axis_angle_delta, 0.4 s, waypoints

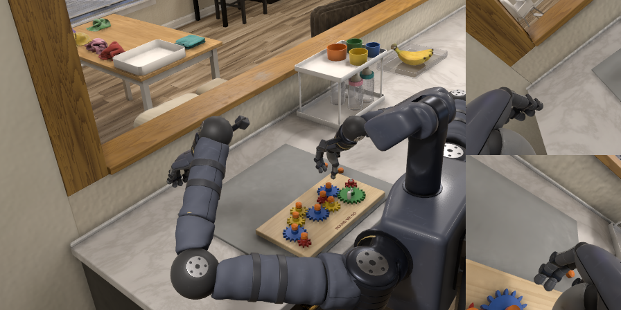R 463 -347 93, 0 0 -100, 93 -38 0, 34, tips 15 22 125, 24 71 125, 6 71 125, -10 41 65, -22 40 58. L 540 160 320, 0 0 -100, -99 13 0, 96, tips 15 12 123, 21 -106 124, 4 -106 125, -13 -107 122, -28 -104 102. Base. Camera -274 998 1109, 55 -66 -52, -80 -59 -10

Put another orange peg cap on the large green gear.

right position: 8.4 -13.3 -4.5; rotation: -0.99 0.00 0.15 0.3; gripper: 3.4; thumb: 0.0 0.0 0.0; index: 0.0 0.1 0.0; middle: 0.0 0.0 0.0; ring: 0.0 0.0 0.0; little: 0.1 -0.1 0.2
left position: 0.0 0.0 0.0
base: 0.0 0.0 0.0
